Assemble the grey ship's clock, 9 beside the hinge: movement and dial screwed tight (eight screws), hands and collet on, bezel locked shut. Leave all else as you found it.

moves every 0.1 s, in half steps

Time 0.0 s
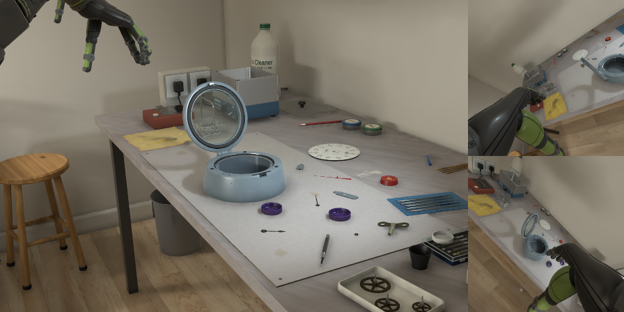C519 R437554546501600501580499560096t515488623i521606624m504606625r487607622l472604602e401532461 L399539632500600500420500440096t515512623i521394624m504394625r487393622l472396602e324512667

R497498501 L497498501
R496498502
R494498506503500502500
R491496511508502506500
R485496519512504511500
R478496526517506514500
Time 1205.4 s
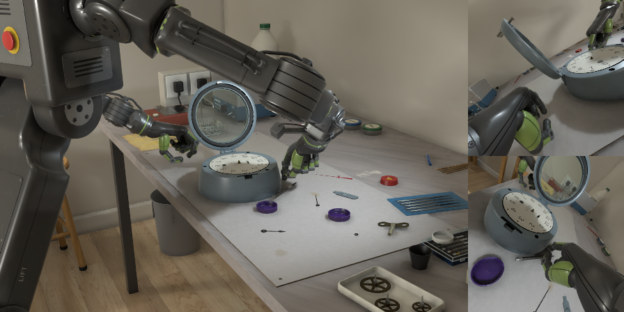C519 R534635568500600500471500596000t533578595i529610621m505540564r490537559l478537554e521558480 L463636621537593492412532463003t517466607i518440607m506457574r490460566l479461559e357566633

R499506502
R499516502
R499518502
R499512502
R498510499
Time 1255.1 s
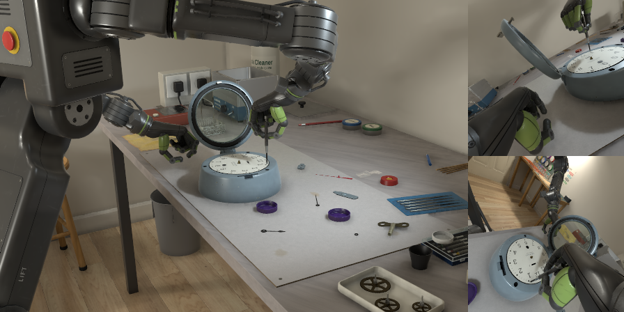C519 R516611584494600507425491565000t517536606i519553608m507545563r490543556l478542551e531538501 L463636621537593492413532463003t517466607i518440607m506457574r490460566l479461559e357566633

R500500500500580500500
R498500499502554501500
R498500499503542499500e502474482
R498500499501540498500
R498500499498540499500
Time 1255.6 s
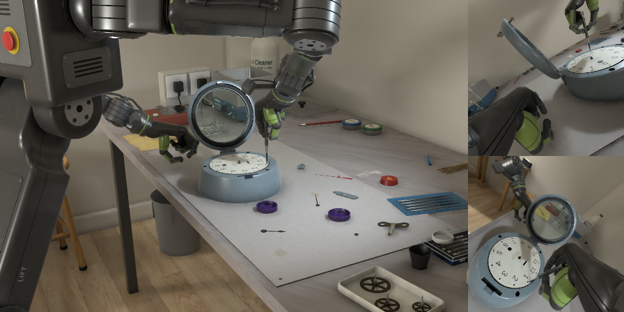C519 R516611584498600510465490593000t517536606i519553608m507545563r490543556l478542551e531531491 L463636621537593492412532463003t517466607i518440607m506457574r490460566l479461559e357566633

R497500498500536500500
R495500497500532500500
R495500497500532500500
R497500498500534500500e494536479
R498500499500534500500e492548476
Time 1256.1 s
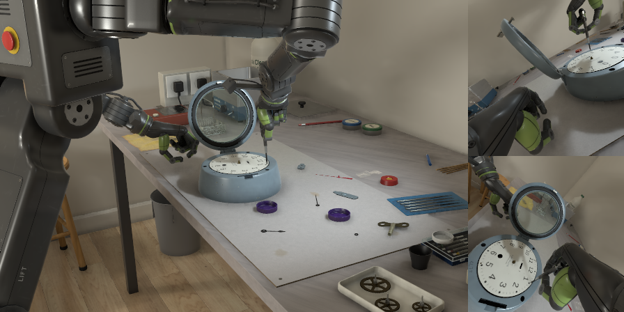C519 R516611584501599510495490599000t517536606i519553608m507545563r490543556l478542551e531531489 L463636621537593492413532463003t517466607i518440607m506457574r490460566l479461559e357566633

R500500500500534500500
R501502498498540499500e491546489
R501502498498560499500
R501502498498580499500
R500504500501594498500
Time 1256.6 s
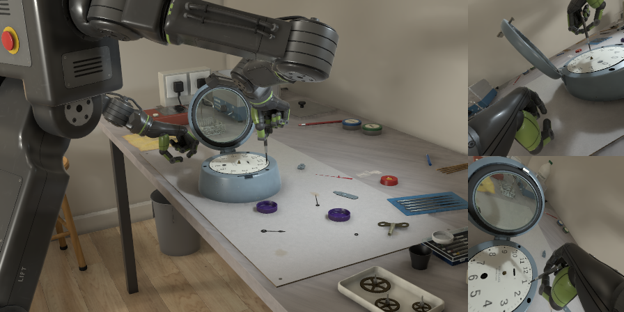C519 R516611584506600508548490587000t517536606i519553608m507545563r490543556l478542551e528543488 L463636621537593492413532463003t517466607i518440607m506457574r490460566l479461559e357566633

R500504500501602498500
R498504499498606499500e481562593
R497504498498604499500e478548605
R495504497497570498500
R498504496497530498500
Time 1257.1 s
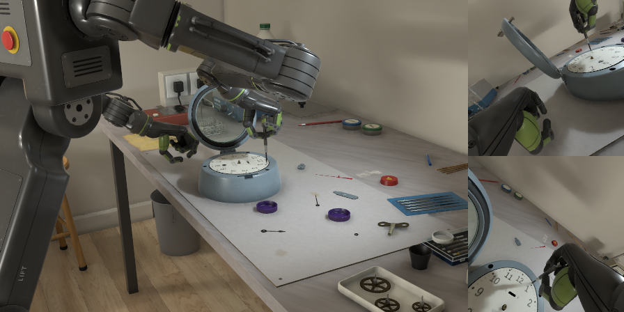C519 R516611584511599502596489526000t517536606i519553608m507545563r490543556l478542551e524556508 L463636621537593492413532463003t517466607i518440607m506457574r490460566l479461559e357566633

hold
hold
R499498494499498502500
R499494494501492503500
R499492497502456501500
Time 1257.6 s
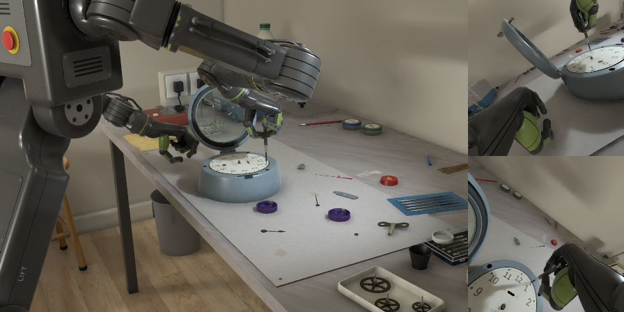C519 R517610583510599503594490531000t517535606i519553608m507545563r490543556l478542551e524556508 L463636621537593492413532463003t517466607i518440607m506457574r490460566l479461559e357566633

R500492500500414500500e526448418
R499494497499396502500e523438405
R499494497501394503500
R498494499502404501500
R500496500502418501500e508448467
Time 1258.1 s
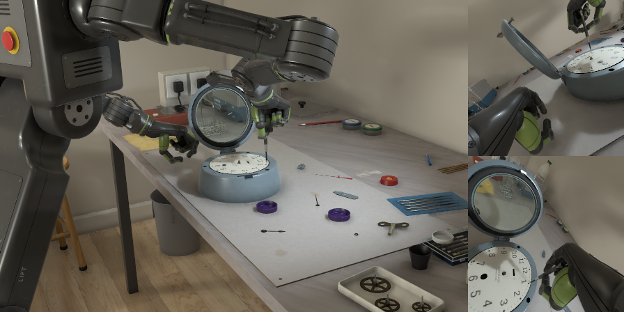C519 R516610583504600509534491594000t517536606i519553608m507545563r490543556l478542551e528543487 L463636621537593492413532463003t517466607i518440607m506457574r490460566l479461559e357566633

R499496502502428501500
R501494503502442501500
R499494502502454501500
R498494499502460501500
R498496499500460500500
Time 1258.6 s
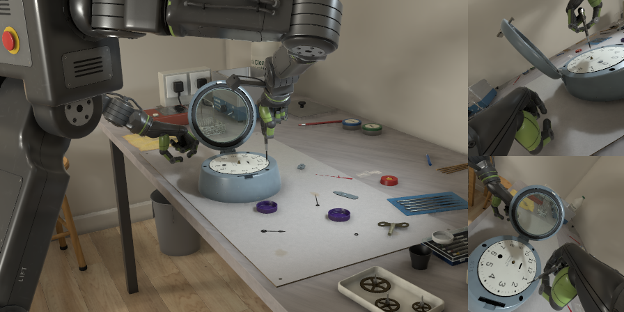C519 R516609584498600510486490599000t517536606i519553608m507545563r490543556l478542551e530533487 L463636621537593492412532463003t517466607i518440607m506457574r490460566l479461559e357566633

R500496500501460498500
R499498502501456498500
R496498502500450500500e497538512
R494496501499446502500
R494496498499446502500e494544523
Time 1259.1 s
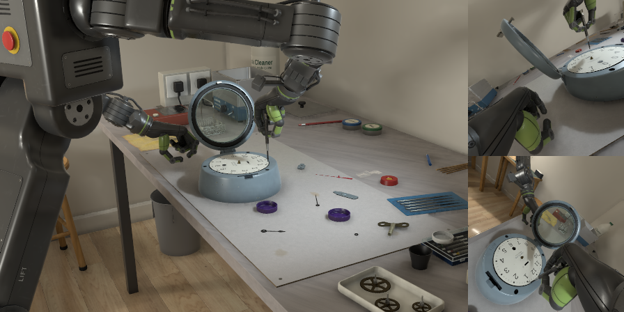C519 R516609584495600508445491583000t517536606i519553608m507545563r490543556l478542551e530536491 L463636621537593492412532463003t517466607i518440607m506457574r490460566l479461559e357566633

R494496501500430500500
R496500499500408500500
R494498501502396501500
R494498501500392500500
R496498499500392500500e476500623
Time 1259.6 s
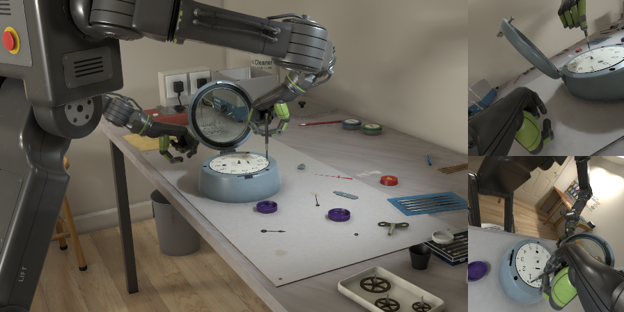C519 R515609584489599501401489510000t517536606i519553608m507545563r490543556l478542551e528545512 L463636621537593492412531463003t517466607i518440607m506457574r490460566l479461559e357566633

R497498498498392499500e468486620
R498496499499424497500
R498494499499468497500
hold
hold
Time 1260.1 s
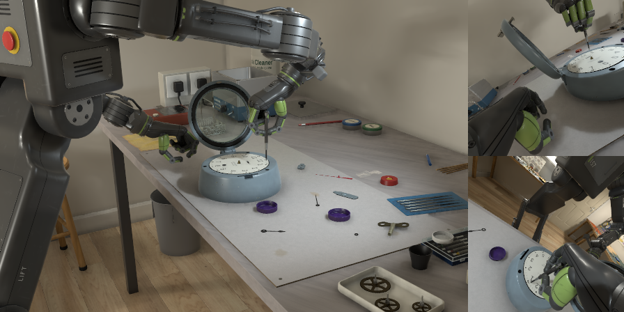C519 R515609584490599497406490467000t517536606i519553608m507545563r490543556l478542551e524543529 L463636621537593492413532463003t517466607i518440607m506457574r490460566l479461559e357566633

hold
hold
hold
R498498499
hold
Rt503512495i503486490
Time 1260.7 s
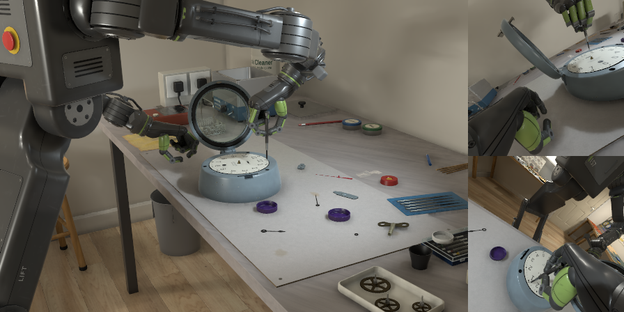C519 R515609584491600496406490467000t517536606i519553608m507545563r490543556l478542551e524543529 L463636621537593492413532463003t517466607i518440607m506457574r490460566l479461559e357566633

hold
hold
hold
hold
hold
R497502498500502500500
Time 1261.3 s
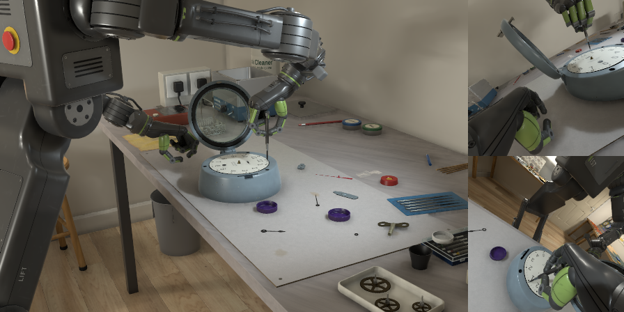C519 R515609584491600497406490467000t518535607i519552608m507545563r490543556l478542551e524543529 L463636621537593492413532463003t517466607i518440607m506457574r490460566l479461559e357566633

R497506498500506500500
hold
hold
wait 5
R498500499
R498502499
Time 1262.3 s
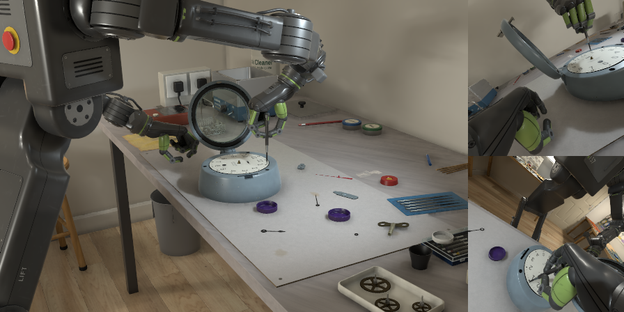C519 R515610584491599497405490469000t518535607i519552608m507545563r490543556l478542551e524544529 L463636621537593492413532463003t517466607i518440607m506457574r490460566l479461559e357566633

R498502499500508500500
R498500499500522500500
R499500497500548500500
R501500498500574500500e523498426
R504500498501592498500
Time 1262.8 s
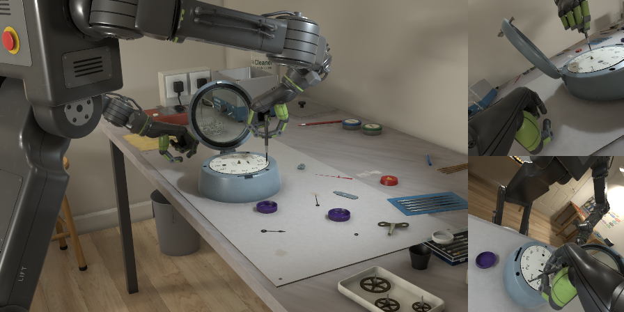C519 R515611584490600500401490503000t518535607i519552608m507545563r490543556l478542551e527544519 L463636621537593492413532463003t517466607i518440607m506457574r490460566l479461559e357566633

R504500498500602500500
R502500497500608500500e514488389
R502500497501604498500
R501500496503586499500e505470431
R499500497502564501500
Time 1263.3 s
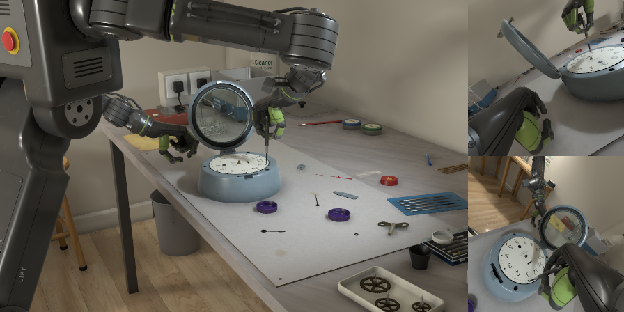C519 R516611584495600507441491580000t518535607i519552608m507545563r490543556l478542551e530539493 L463636621537593492413532463003t517466607i518440607m506457574r490460566l479461559e357566633

R501500498500556500500
R499500497500552500500
R498500496500548500500
R497502498500544500500
R496502499500542500500e494524484
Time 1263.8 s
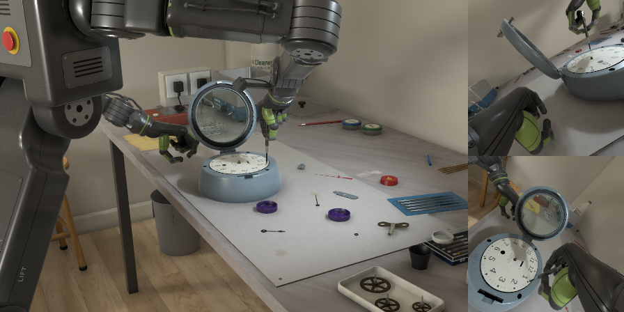C519 R517611584498600509484490598000t518535607i519552608m507545563r490543556l478542551e530534488 L463636621537593492413532463003t517466607i518440607m506457574r490460566l479461559e357566633

R497502498500542500500
R499502494501546498500e486548481
R498504496498560499500t502513493
R501504496498578499500
R499504497499592497500
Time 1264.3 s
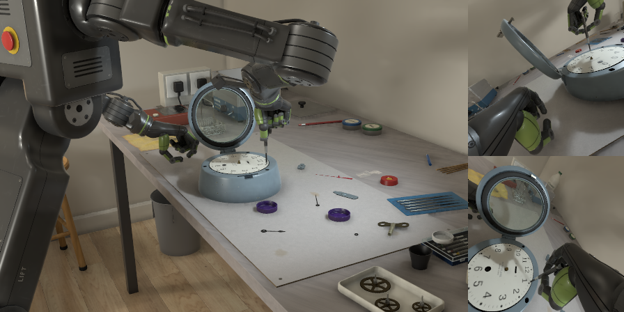C519 R517611584503600509535490593000t518535607i519552608m507545563r490543556l478542551e527546485 L463636621537593492413532463003t517466607i518440607m506457574r490460566l479461559e357566633

R499504497499602497500
R498504496498606499500
R498504496498608499500
R496504495498584499500e473550583
R493504496498542499500
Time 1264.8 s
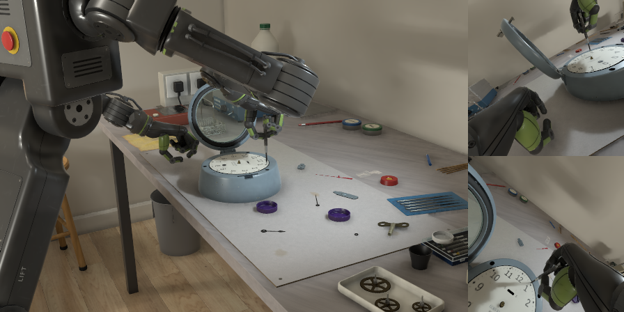C519 R517611583509599505595490530000t518535607i519552608m507545563r490543556l478542551e522562504 L463636621537593492413532463003t517466607i518440607m506457574r490460566l479461559e357566633

hold
hold
hold
hold
hold
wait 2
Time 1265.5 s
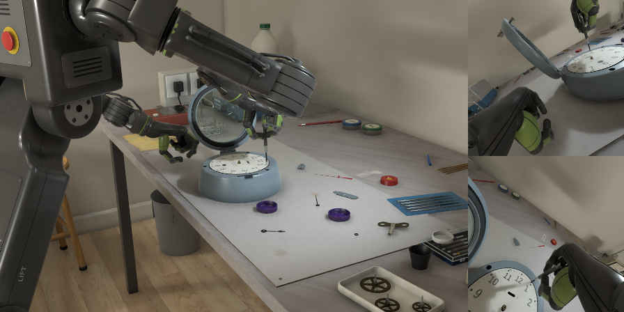C519 R517611583510599504596489525000t518535607i519552608m507545563r490543556l478542551e521563506 L463636621537593492413532463003t517466607i518440607m506457574r490460566l479461559e357566633

R499498497494500498500t501513494i502488491
R498494499491494499500
R499492502496456499500
R500492500497414501500
R501494496500396500500
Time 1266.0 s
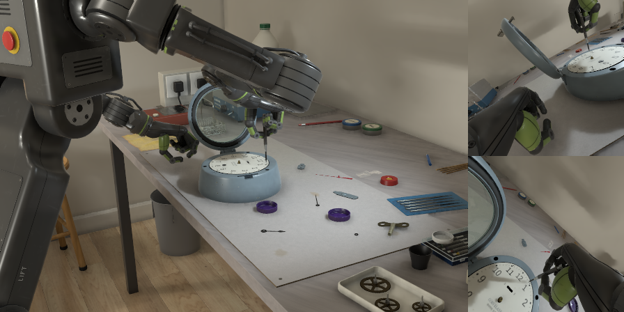C519 R517610584510599503583490555000t517535607i520552608m507545563r490543556l478542551e524558499 L463636621537593492413532463003t517466607i518440607m506457574r490460566l479461559e357566633

R498494496502394501500e522430413
R497496498502404501500
R500496500500414500500e512442465
R500494500500422500500
R500492500502436501500
